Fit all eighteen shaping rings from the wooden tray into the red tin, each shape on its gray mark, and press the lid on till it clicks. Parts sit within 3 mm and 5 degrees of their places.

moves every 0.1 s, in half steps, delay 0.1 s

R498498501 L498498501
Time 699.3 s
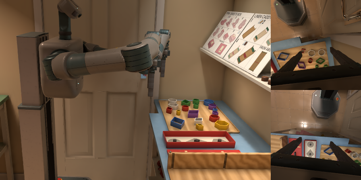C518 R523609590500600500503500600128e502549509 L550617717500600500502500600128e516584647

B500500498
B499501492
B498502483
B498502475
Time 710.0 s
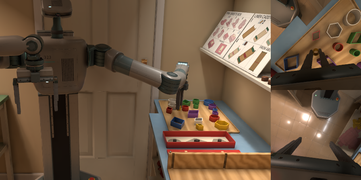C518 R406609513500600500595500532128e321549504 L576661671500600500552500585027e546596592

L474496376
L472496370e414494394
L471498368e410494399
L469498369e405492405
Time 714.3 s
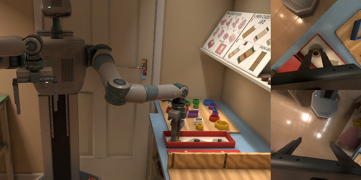C518 R406609512500600500595500532128e322549504 L558671580499600499552501585034e483594543

L499498503
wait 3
L499484503
L499470503
L501454504
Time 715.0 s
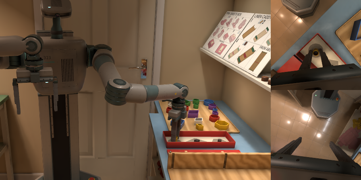C518 R406609512500600500595500532128e322549504 L558670580499600499552501585034e483594543

L503450509
L514462535
L526480565499500498500
L540492596497500497500
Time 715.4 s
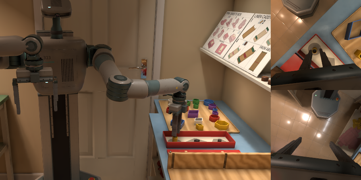C518 R406609512500600500595500532128e322549504 L559663583500600499552501585034e485590543

L549496616497500497500
L555498627496500495500
L557498633498500494518
L555498634498500494500
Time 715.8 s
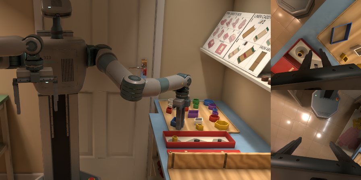C518 R406609512500600500595500532128e322549504 L568663602502600497553501585034e500591549

L555498634498500494500
L554498632
L554498632498500494500e602518586
L556498631e598518592
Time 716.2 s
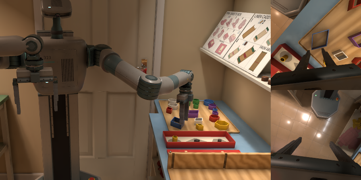C518 R406609512500600500595500532128e322549504 L577663625504600496553501585052e519593560

L555496634498500494500e593516596
L554496632498500494500
L554496632498500494500
L554496632498500494500
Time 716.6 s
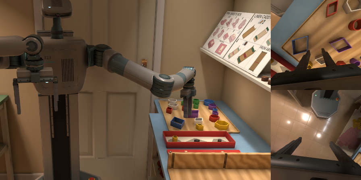C518 R406609512500600500595500532128e322549504 L587663647506600495553501585052e535595577

L554496632498498494500
L555496634497498492500
L554496632e560500623
L554496632498500494500e552498626
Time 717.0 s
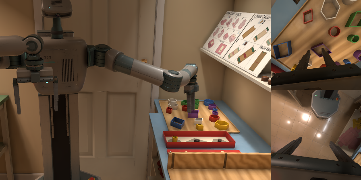C518 R406609512500600500595500532128e321549504 L596663669509599493552501585052e549595597

L554496632498500494500e545498629
L554498632499500492500
L553498630499500492500
L548496619
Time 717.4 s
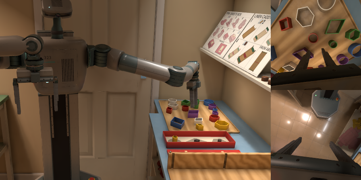C518 R406609512500600500595500532128e321549504 L606663691512599492552501585052e557594620

L541496604498500494500
L529496575
L518496547
L509496520
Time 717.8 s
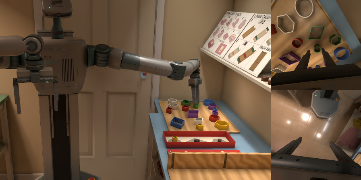C518 R406609513500600500595500532128e321549504 L613663708514599491553501585052e561591640

hold
hold
hold
hold
L497504499
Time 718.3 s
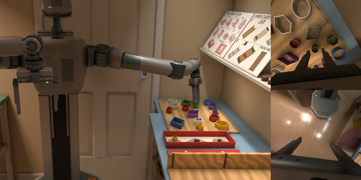C518 R406609512500600500595500532128e321549504 L613663709514599491553500585052e561590643

L497512497
L497528497
L496538499
L496536501
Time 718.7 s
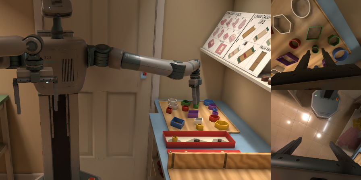C518 R406609512500600500595500532128e321549504 L613665709515599491553500585052e561591642

L497526503e496516501
L499514503
hold
hold
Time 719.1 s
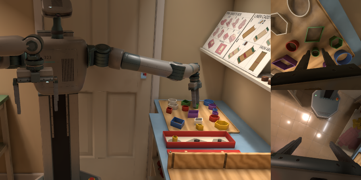C518 R406609512500600500595500532128e321549504 L613670709514599491553500585052e561593643

L498498501499498498478
hold
hold
L498496501500500500500
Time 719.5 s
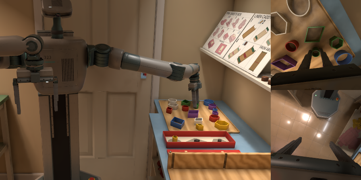C518 R406609512500600500595500532128e321549504 L613671709515598491552500585035e561593643

hold
L498496501500500500492
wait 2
L498484501
L498468501
L496448499
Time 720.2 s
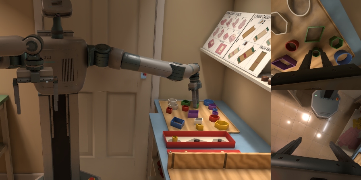C518 R406609512500600500595500532128e321549504 L613670709515598491552500586035e561593643

L493438492500502500500
L482450466500504500500
L470470436500506500500
L458488406500508500500
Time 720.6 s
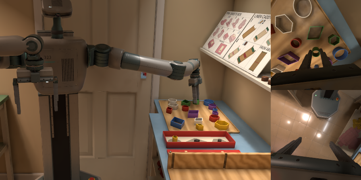C518 R406609512500600500595500532128e321549504 L612662707515598491552500585035e561590640

L450494386498508501500e477520379
L444496375498510501500e467524370
L443498371498510501500
L440498370499510503500
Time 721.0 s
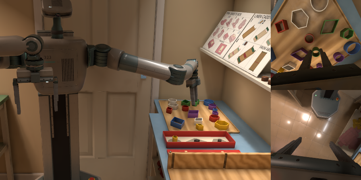C518 R406609512500600500595500532128e321549504 L605660689515598491556499583035e558593620

L442498370499510503500
L442498368499510503500
L440498370498510501500e435508378
L440500370498512501500
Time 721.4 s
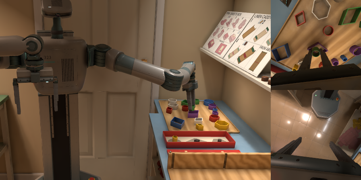C518 R406609512500600500595500532128e321549504 L596660667515598490561499579035e550594598

L440500370500512500500
L442498370501510502500
L442498370499510503500
L440498370499510503500
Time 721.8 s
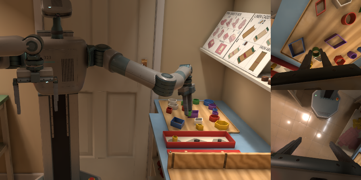C518 R406609512500600500595500532128e322549504 L586660645514598489566499575035e537595578

L441498372498510501500e396496402
L441498372500510500500e390498408
L442498370500510500500
L442498370498510501500
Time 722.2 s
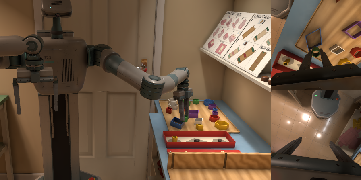C518 R406609512500600500595500532128e322549504 L577660623513598488570499571035e520594562

L442498370498510501500
L441498372498510501500
L442500374500510500500
L447502383500510500500
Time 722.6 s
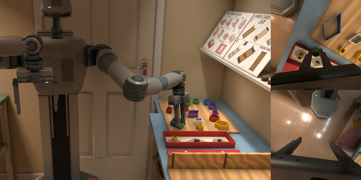C518 R406609512500600500595500532128e322549504 L567660601512598487574500567035e500592549

L454504399500510500500
L468502428
L479500456498504501500
hold
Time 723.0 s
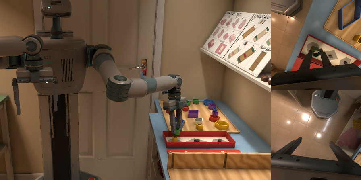C518 R406609512500600500595500532128e322549504 L559661583512598487577499563035e483590542

L496500493
hold
hold
hold
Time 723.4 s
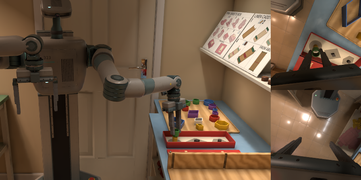C518 R406609512500600500595500532128e322549504 L558661580511598486578500563035e481589542

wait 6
L499502503
L499508504
L497516505
L499524503
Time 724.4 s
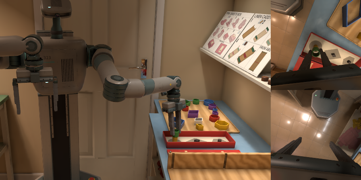C518 R406609512500600500595500532128e322549504 L558662580511598486578500563035e481590542

L499534503
L501540502
L499536503
L499528503
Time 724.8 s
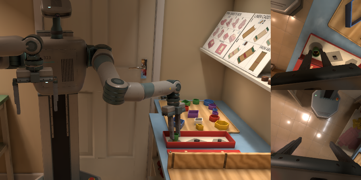C518 R406609512500600500595500532128e322549504 L558668580511598486578500563035e481593542

hold
hold
L500500500
hold
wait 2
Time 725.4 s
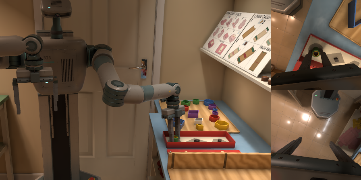C518 R406609512500600500595500532128e322549504 L558671580511598486578500563035e481596543

hold
hold
L501500502
hold
hold
L501500502500500500510
L501500502500500500507
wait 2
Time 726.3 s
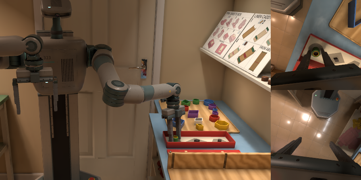C518 R406609512500600500595500532128e322549504 L558671580511598486578500563042e481596543

hold
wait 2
L500486500
L500472500
L501454502
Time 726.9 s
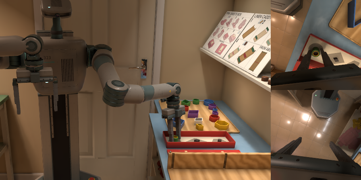C518 R406609512500600500595500532128e322549504 L558670580511598486578500563042e481596543

L501446510
L506456532503502501500
L515474558503504501500
L525490589503508503500
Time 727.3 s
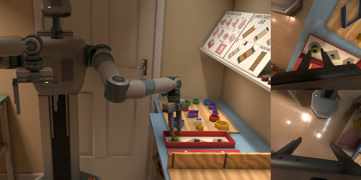C518 R406609512500600500595500532128e322549504 L559663583511599487578500562042e482591542

L533498611503510503500e590528536
L536498627505510503500
L537498631505510503518
L538498633505512503500
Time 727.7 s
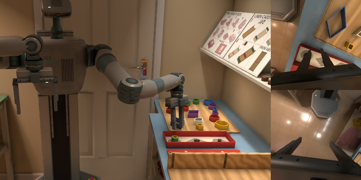C518 R406609512500600500595500532128e322549504 L564662601509599488582500558042e497594548

L537498631505512503500
L538498633505512503500
L536498634505510503500
L536498634507510502500
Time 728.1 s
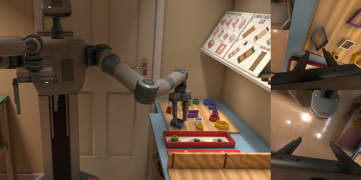C518 R406609512500600500595500532128e321549504 L571662623506599491585500552060e516598559

L535498632507510502500e590492580
L535496632507512502500e590482588
L537496631505512503500e585488592
L536496634505512503500e577506599
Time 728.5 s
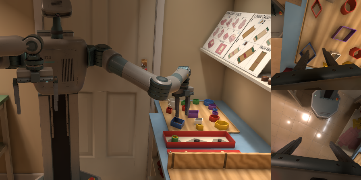C518 R406609512500600500595500532128e322549504 L577662645504600493589500546060e532598574

L536498634505510503500e567516600
L535496632506510500500
L535496632506510500500
L535500632506510500500
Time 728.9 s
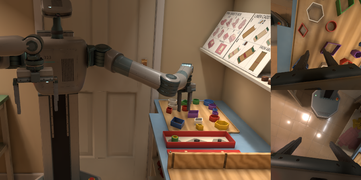C518 R406609512500600500595500532128e321549504 L584662668502600496592500540060e545599592

L534502630505510503500
L533502618505510503500
L527500601504508501500
L519498570504506499500e515508558
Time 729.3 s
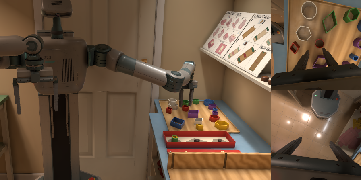C518 R406609513500600500595500532128e321549504 L590663689499600499594501535060e554599611

L510496543e506508532
L504498520502502499500e502506514
L501498508
hold
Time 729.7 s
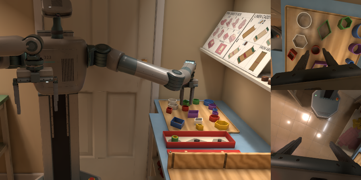C518 R406609512500600500595500532128e321549504 L592663696499600500594501533060e556599620

hold
hold
hold
L496496501
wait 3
L496504501
L496512501499500498500
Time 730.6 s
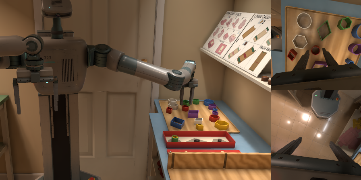C518 R406609512500600500595500532128e321549504 L592663696499600500595500533060e556599620

L496526501
L498536501
L497534499
L498526501
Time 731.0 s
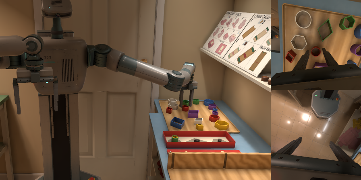C518 R406609512500600500595500532128e321549504 L592668696500600500595500533060e556601620

L498514501
hold
hold
L498498501500500500479
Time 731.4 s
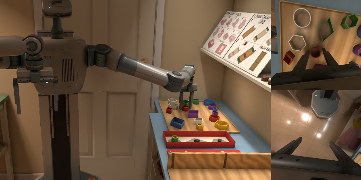C518 R406609512500600500595500532128e321549504 L592671696500600500595500533060e556602620

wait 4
L496496501500500500493
hold
L498498501500500500504
L498498501
hold
hold
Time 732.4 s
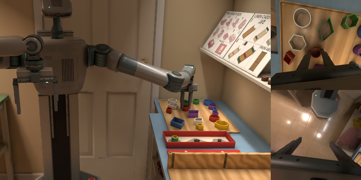C518 R406609512500600500595500532128e321549504 L592671696500600500595500533045e556602620

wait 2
L498484501
L498470501
L498450501
L496440493
L489448472e494490470
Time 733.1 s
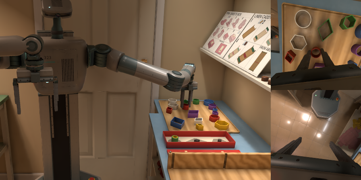C518 R406609512500600500595500532128e321549504 L592667696500600500595500533045e556600619

L482466445e484500446
L473484412e470510415
L466492391e459508396
L462496378e447512383
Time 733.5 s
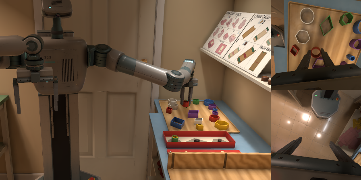C518 R406609512500600500595500532128e321549504 L590660688500600500595500533045e554599612

L458498373
L458498373
L457498371
L459498370
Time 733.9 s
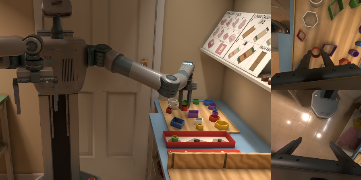C518 R406609512500600500595500532128e322549504 L583660667501600501594499533045e544601592

L459498370
L459498370e412498400
L460498372
L460498372
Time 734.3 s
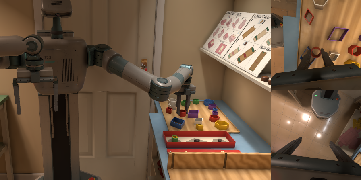C518 R406609512500600500595500532128e322549504 L577660645500600500594500533045e531599574

L460498372
L459498370
L457498371
L457498371
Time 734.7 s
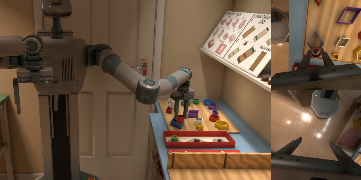C518 R406609512500600500595500532128e322549504 L570660623500600500594500533045e515598559

L458498373
L460498372
L460500374
L464502385
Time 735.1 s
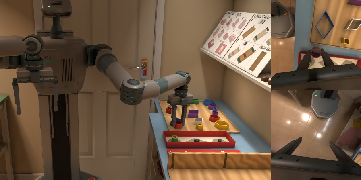C518 R406609512500600500595500532128e322549504 L564660600500600501594500533045e497595548

L470502403
L477502432
L486500458
L494500481
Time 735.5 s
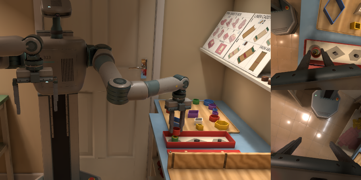C518 R406609512500600500595500532128e322549504 L558661583500600501595500533045e484593543

hold
hold
hold
hold
hold
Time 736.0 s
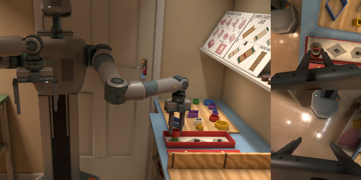C518 R406609512500600500595500532128e322549504 L558661580500600500595500533045e482593543

hold
L501498504
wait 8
L499504503
L499510503
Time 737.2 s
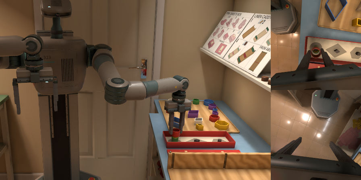C518 R406609512500600500595500532128e322549504 L558661580500600500595500533045e482593543

L499518503
L499526503
L499534503
L499540503
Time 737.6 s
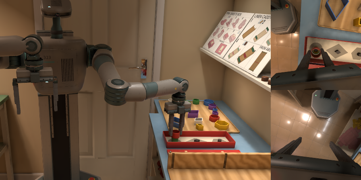C518 R406609512500600500595500532128e322549504 L558664581500600500595500533045e482595543

L498536501
L498528501
hold
L501506502
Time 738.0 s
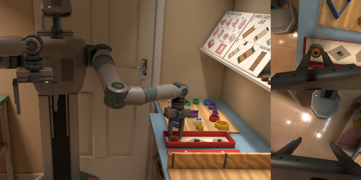C518 R406609512500600500595500532128e322549504 L558670581500600500595500533045e482599544

hold
hold
hold
L501500502500500500510
L501500502500500500507
